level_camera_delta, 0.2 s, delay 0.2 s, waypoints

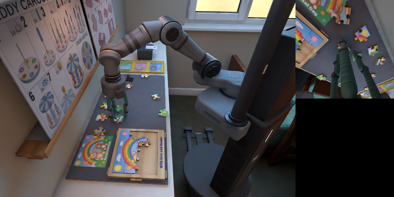R -136 597 640, 0 100 -1, -100 0 2, 58. Base. Camera 633, 0 61 79, 100 -1 0

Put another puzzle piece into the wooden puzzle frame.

R500505500500500500501 B500500500
